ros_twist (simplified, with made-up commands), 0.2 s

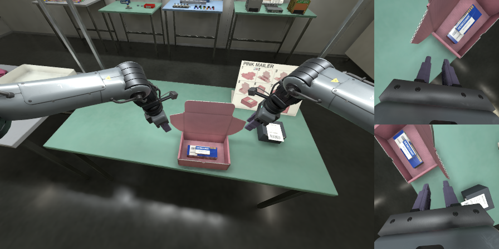R 643 -207 234, 10 25 -96, 94 -33 2, 33. L 596 154 218, 15 -19 -97, -85 -52 -3, 29. Base. Head 8 52. Camera 234 10 712, 61 8 -79, 14 -99 0

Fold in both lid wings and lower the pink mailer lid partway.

right_twist: {linear: {x: 0.142, y: 0.049, z: 0.051}, angular: {x: 0.15, y: -0.03, z: 0.79}}
right_gripper: {position: 0.033}
left_twist: {linear: {x: 0.164, y: 0.000, z: 0.075}, angular: {x: -0.16, y: -0.04, z: -0.69}}
left_gripper: {position: 0.033}
cmd_vel: {linear: {x: 0.000, y: 0.000}, angular: {z: 0.00}}
head: {pan: 0.00, tilt: 0.00}
